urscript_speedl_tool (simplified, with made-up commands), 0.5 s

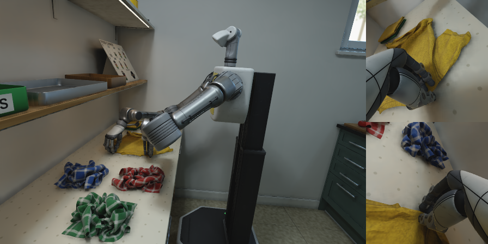R -370 496 1096, -8 100 -4, -47 -8 -88, 5, tips 17 40 134, 25 61 135, 6 61 135, -11 62 131. L -155 496 1080, -1 100 5, 20 5 -98, 9, tips 17 -40 134, 26 -67 137, 7 -62 135, -11 -59 131. Base. Camera 1313, 2 26 97, 100 -7 0

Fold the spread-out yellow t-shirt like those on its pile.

right: speedl(in_tool([-0.005, -0.014, -0.004, 0.01, 0.00, 0.00]), a=5)
right: rq_move(243)
right: set_thumb([-0.002, -0.006, 0.003])
right: set_index([0.000, 0.000, 0.000])
right: set_middle([0.000, 0.000, 0.000])
right: set_ring([0.000, 0.000, 0.000])
left: speedl(in_tool([0.004, -0.019, -0.009, 0.03, 0.01, 0.00]), a=5)
left: rq_move(241)
left: set_thumb([0.000, 0.000, 0.000])
left: set_index([-0.001, -0.001, 0.000])
left: set_middle([0.000, -0.002, 0.001])
left: set_ring([0.000, 0.000, 0.000])
set_base([0.000, 0.001, 0.003])
